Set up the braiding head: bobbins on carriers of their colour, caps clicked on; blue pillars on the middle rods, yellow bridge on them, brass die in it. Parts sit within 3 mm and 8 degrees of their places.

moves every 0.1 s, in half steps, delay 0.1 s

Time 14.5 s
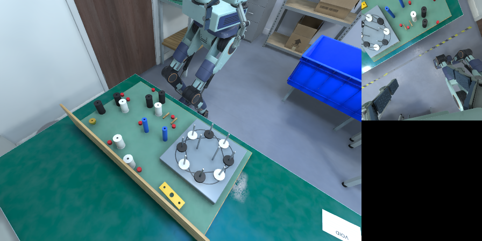C553 R542577396500600500440500580138e533457468

hold
B500501501
B502504502
B503508503
B505513505
B506517508
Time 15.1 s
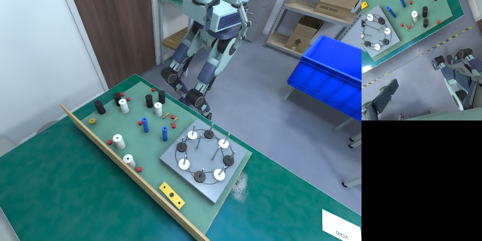C553 R543577394500600500440500580138e534457464

B507521510
B509524511
B510527512
B511530513
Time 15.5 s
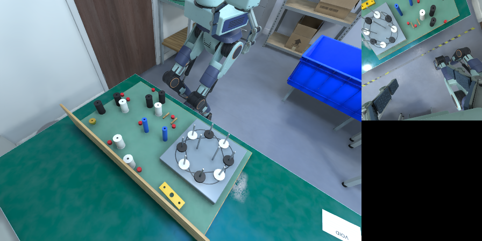C553 R549577386500600500438500578138e537457457

B511533515
B512535516
B513536516
B514537517
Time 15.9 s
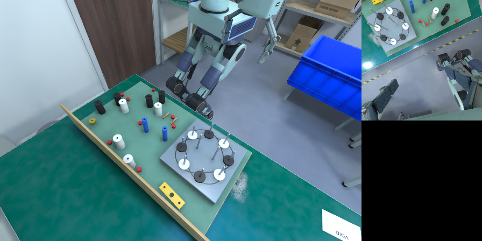C553 R560577370500600500434500575138e546457438

B514539517
B513539517
B513538517
B513538517
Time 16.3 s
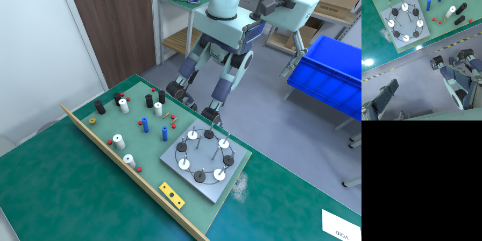C553 R570577356500600500431500572138e552457426

B513536516
B513535516
B512533515
B511530514
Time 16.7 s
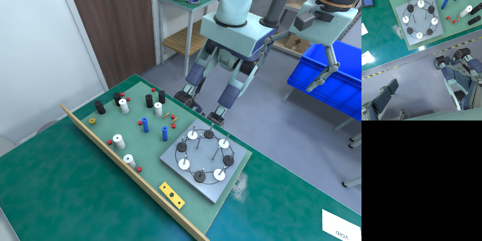C553 R584577340500600500427500568138e563457407

B510527512
B509524511
B507521509
B506518508
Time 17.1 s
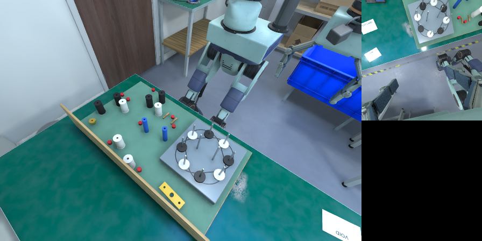C553 R592577330500600500424500566138e568457398

B505513506
B503509504
B501505502
hold
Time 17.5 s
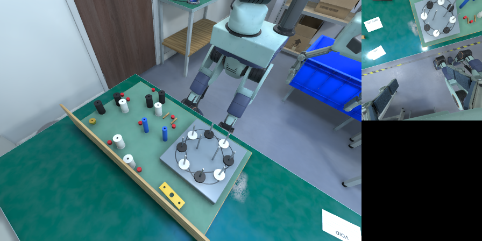C553 R597577325500600501423500564138e572457393

hold
hold
R500518500500500500460
R502534499500500500460
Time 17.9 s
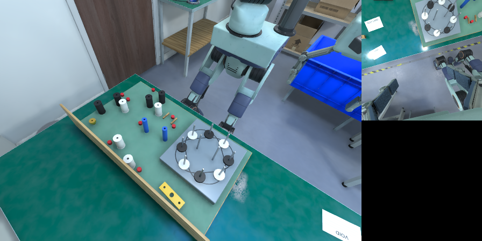C553 R598577325500600500423500564138e572458392

R513524495500500500460
R517506494500498500460
R477508508498494501460
R426522525496488501460
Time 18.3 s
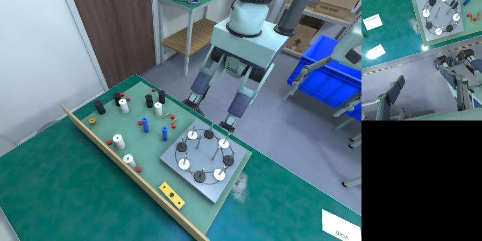C553 R600581324500600500423500564099e573459389

R395528534496482499460
R393528535496476499500
R397528533494474502500
R398528535494476502500
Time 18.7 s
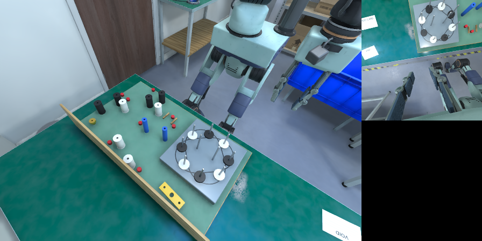C553 R579587331500600497414502551045e567456396

R395528534494476502500
R395528534495476504500
R395528534495476504500
R397528533495476504500
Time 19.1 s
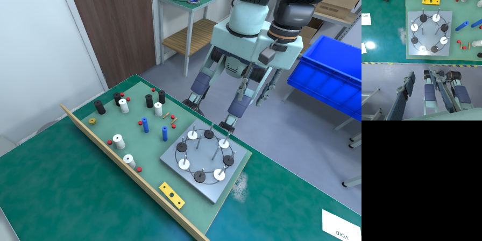C553 R559593338500600493407503537045e563456399

R397530533496474501500
R398530535496474501500
R393530535495476504500
R398528535495476504500
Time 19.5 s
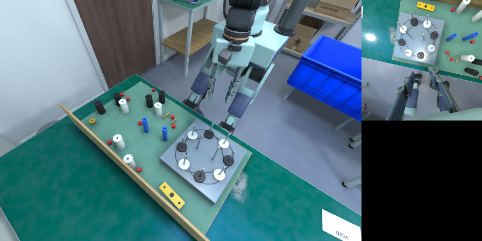C553 R534600346502599489402504517045e550458399

R400528534495476504500
R395528534495476504500
R397528533494476502500
R397528533494476502500
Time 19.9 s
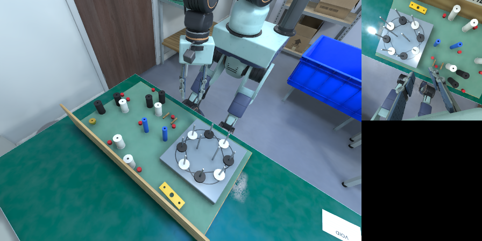C553 R515605352503599485400503501045e538462402

R398528535495476504500
R404530533495476504500
R424536526497482503500
R449542518499488503500
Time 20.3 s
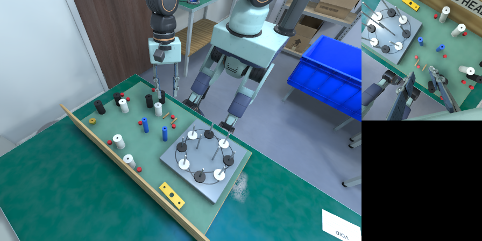C553 R493612359505598482401502483045e520470410

R475536508499494503500
R492526503
R500514500
hold
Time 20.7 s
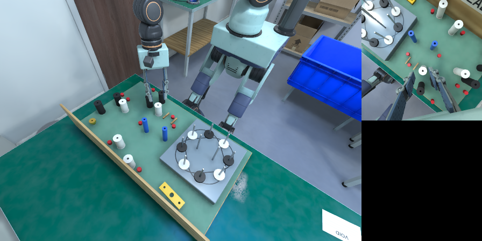C553 R486619362505598481403501477045e512476411

hold
R500498500500500500500
hold
R500502500
R499514498
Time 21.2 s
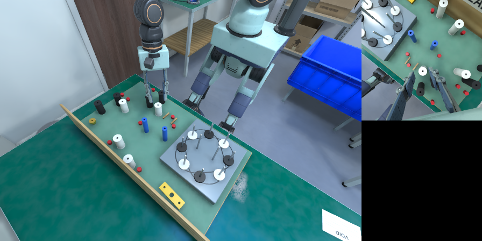C553 R486620362505598481403501477045e512476411

R499528498
R499546498
R499556498
R501554497
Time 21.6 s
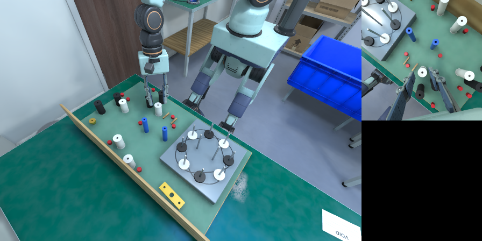C553 R486625361505598481403501478045e508480409

R501542502
R501528502
R500516500
R500506500
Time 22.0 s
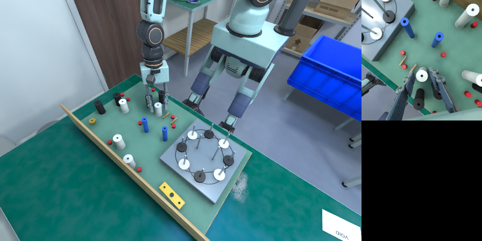C553 R486635361505598481403501477045e503487406

R500502500
hold
hold
R500500500500500500460
R500500500500500500460
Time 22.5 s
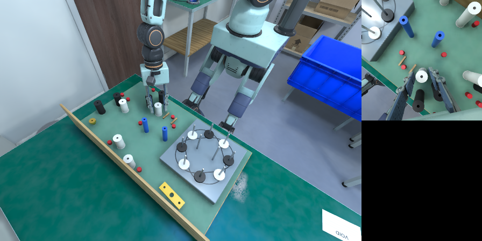C553 R486636361505598481403501478045e503487405

R500500500500500500460
R500500500500500500465
hold
hold
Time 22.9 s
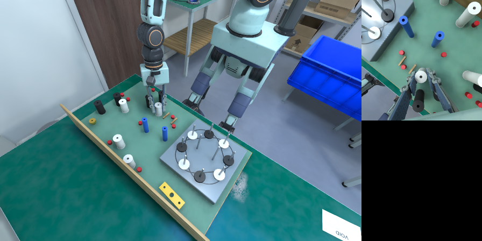C553 R486636361505598481403501478029e503487405

R500496500
R500482500
R500460500
R500428500
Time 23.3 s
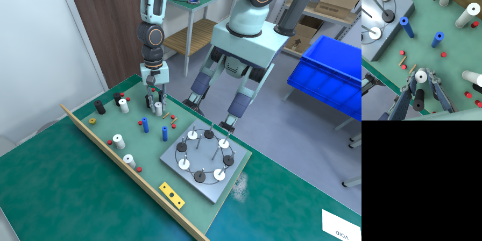C553 R486634361505598481403501478029e503486406

R501400497
R508388491
R517396481
R533412459500506500500
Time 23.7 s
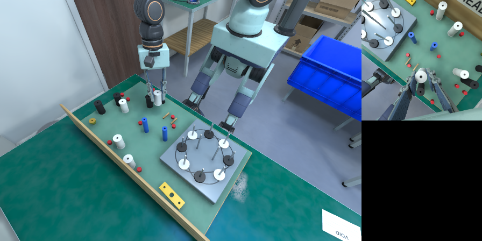C553 R487612360504598481403500478029e519470412

R548430437500512500500
R561456420499516498500
R568480415499518498500
R571494412499518498500
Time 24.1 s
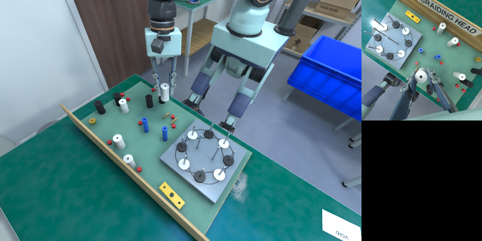C553 R496600349503598481401500485029e529465407

R569498413500516500500
R569498411498516501500
R571498410498516501500
R569498413500516500500
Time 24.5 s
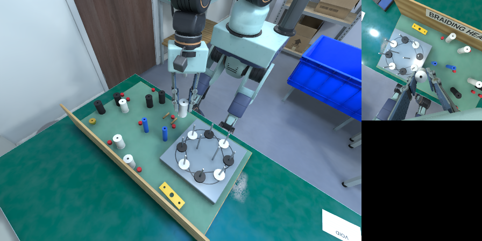C553 R511599330501598481400500498029e536464395

R571498412499518498500
R569498413498518501500
R569498413498516501500
R571498410500516500500
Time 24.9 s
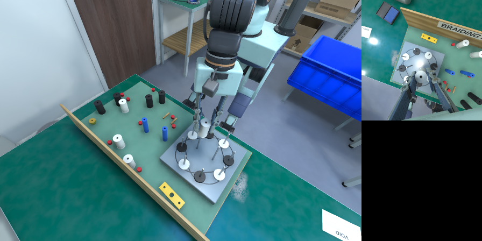C553 R528598308498598481401500512029e547467379

R566502416500516500500
R549518439498512501500
R531536462497508499500
R513538483
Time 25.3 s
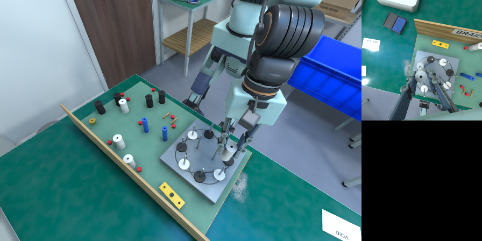C553 R540600294496598482402500522029e553471370

R502528495
R500516500
R499508503
hold
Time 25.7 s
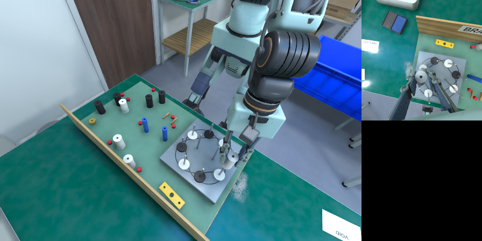C553 R542607291496598481403501523029e553475365

R500500500
hold
hold
R498506501
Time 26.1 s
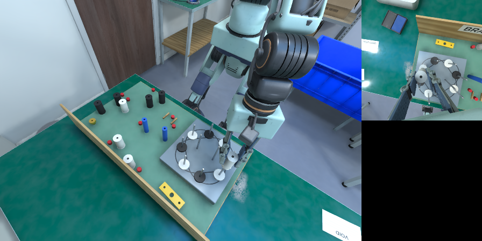C553 R542607291496598481403501523029e553475365

R497512499
R497516499
R497518499
R500520500
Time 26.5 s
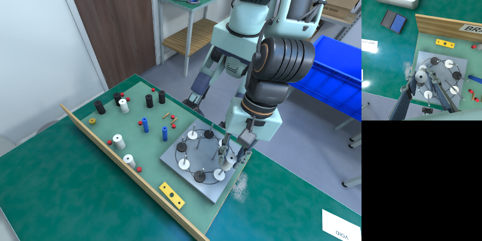C553 R541609291496598481403501523029e552477363

R500526500
R500544500
R500560500
R500560500
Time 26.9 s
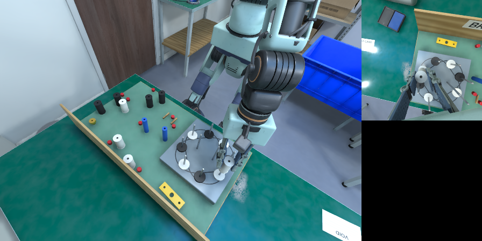C553 R541615291496598481403501523029e552480360

R500548500
R500532500
R500520500
R500510500
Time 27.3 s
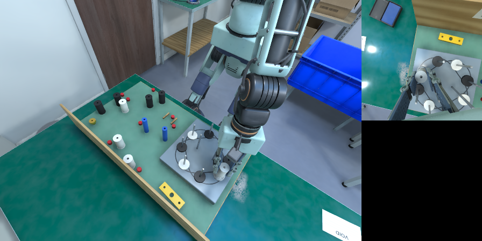C553 R541626291496598481403501523029e551487354

hold
hold
R500502500500500500516
hold
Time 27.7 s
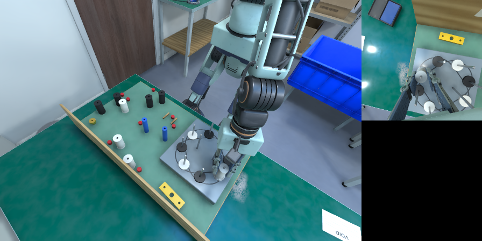C553 R541627291496598481403501523029e551487354

hold
hold
R500490500
R500474500
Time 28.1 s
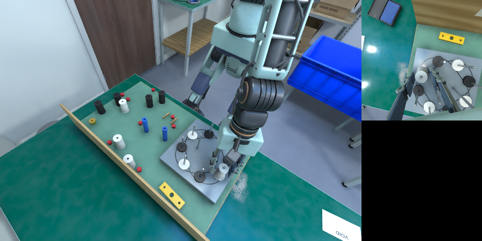C553 R541627291496598481403501523045e551486355

R500450500
R499422503
R492404509
R482402521
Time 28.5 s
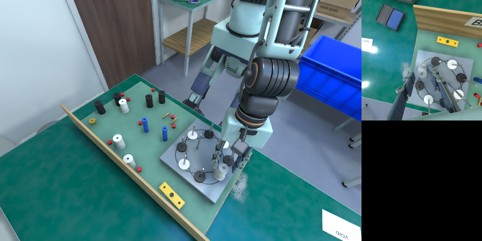C553 R541614291496598481403501523045e552480360

R469422538503506497500
R452446559505520496500
R441474573507528496500
R436498579507528496500
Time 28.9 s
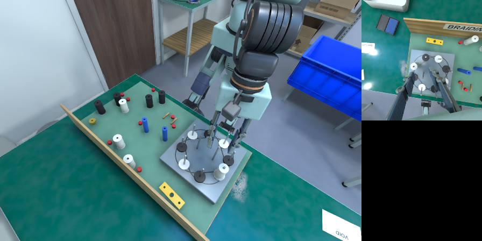C553 R533599301496598483405502532045e551470373

R432510580505526496500
R431514583505524496500
R433514582505524496500
R434516580506524498500
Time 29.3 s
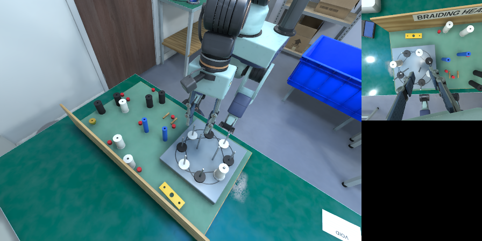C553 R517601321497599488415503552045e545466382

R434514580506524498500
R435514582508524497500
R434514580505524496500
R434516580505524496500
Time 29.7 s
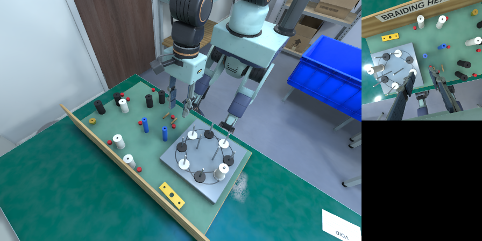C553 R505604336497600492424503565045e541466386

R433516582506524498500
R435514582506524498500
R434514580506524498500
R432514580505524496500
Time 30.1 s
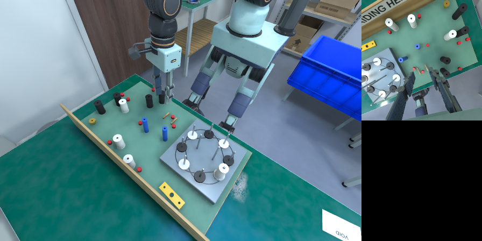C553 R489608356498600496439502579045e532468391

R436522577505524496500
R442534573506524498500
R456546555506518498500
R474554530
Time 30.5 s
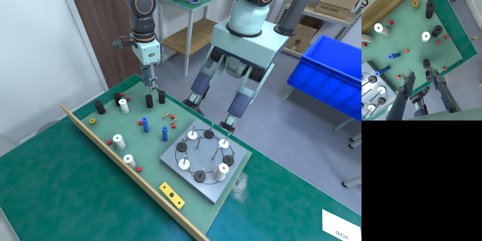C553 R477613370501600499452501588045e524471394

R489550512
R497536503
R500520500
hold
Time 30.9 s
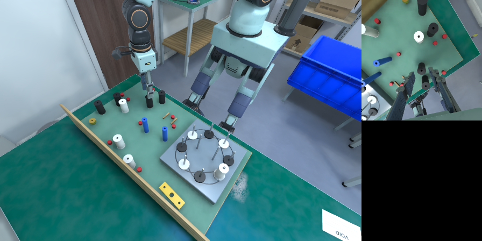C553 R475623372501600500453501588045e516478392

hold
hold
hold
R501510502
R501524502
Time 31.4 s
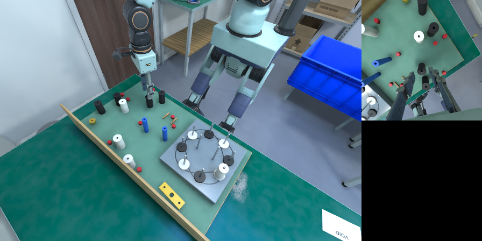C553 R475623372501600500453500588045e516479392

R500540500
R500548500
R500544500
R500534500
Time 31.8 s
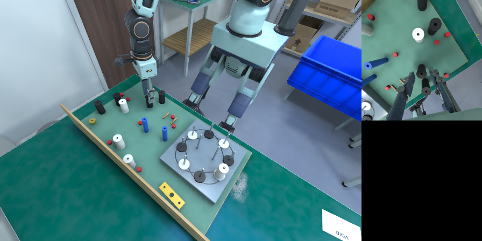C553 R475630373501600500453500588045e512483390

R500520500
R500512500
R500506500
hold
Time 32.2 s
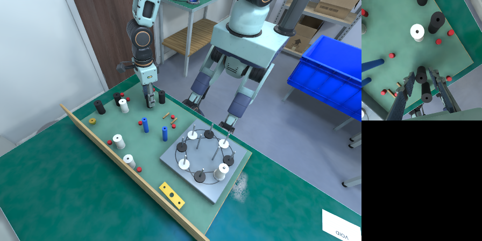C553 R475636373501600500453500588045e509487389

hold
hold
R500500500500500500460
R500500500500500500460
R500500500500500500460
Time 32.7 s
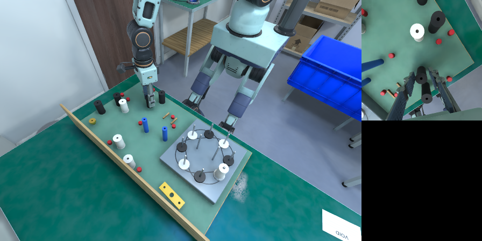C553 R475636373501600500453501588039e509487389

R500500500500500500466
hold
hold
R500492500
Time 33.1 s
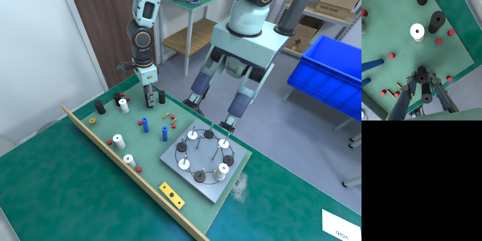C553 R475636373501600500453501588030e509487389

R500476500
R505450496
R511422490
R524412479500498500500
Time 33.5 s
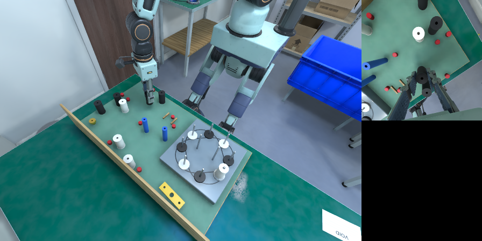C553 R476626372501600500453501588030e515480390

R539416465500494500500
R557436451502488499500
R568456439502484499500
R574474432500484500500
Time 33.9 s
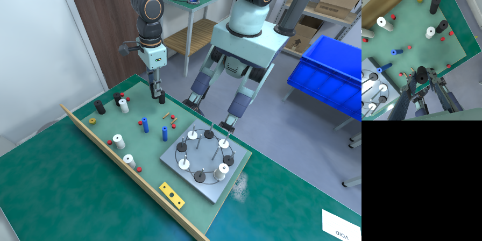C553 R485612364500600500448500585030e526471391

R576482432499486498500
R579486428499486498500
R579488428499484498500
R579488428500484500500
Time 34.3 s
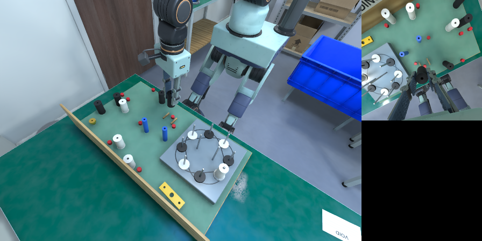C553 R502608349500600500439500579030e537468386

R578486431500484500500
R578488431499486498500
R579488428499486498500
R579488428499484498500
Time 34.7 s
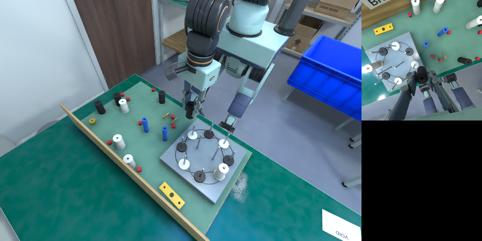C553 R519606334500600501430500572030e545467381

R580486430500484500500
R577486429500486500500
R575488430499486498500
R576488432497486499500
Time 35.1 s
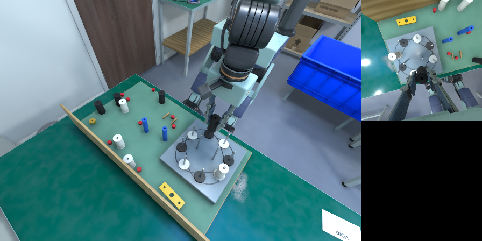C553 R535603318500600501422499563030e553468375

R576488432497486499500
R563498444500488500500
R542516462500492500500
R521528480
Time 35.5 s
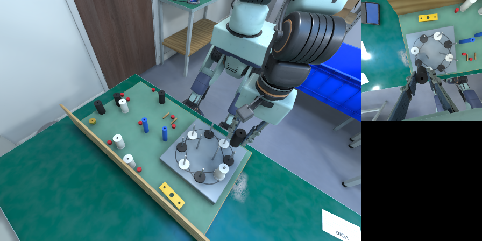C553 R551603305500600501416499555030e559472367

R506524492497498499500
R499518498
R501510502
R500506500
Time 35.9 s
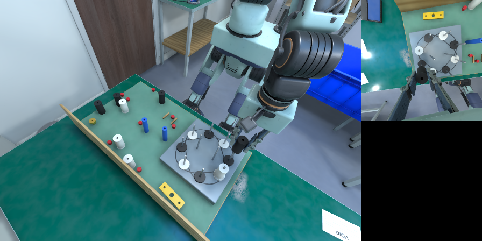C553 R552607304501600500416500554030e559474364

hold
R498500501
hold
hold
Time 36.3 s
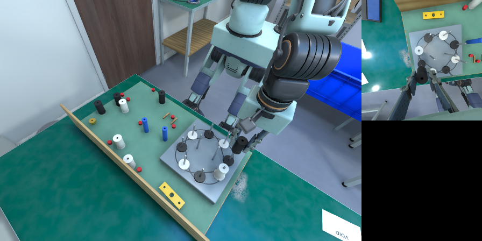C553 R552607304501600500416500554030e559474364

R500506500501500502500
R500514500504500505500
R501518497
R502522499e497512486
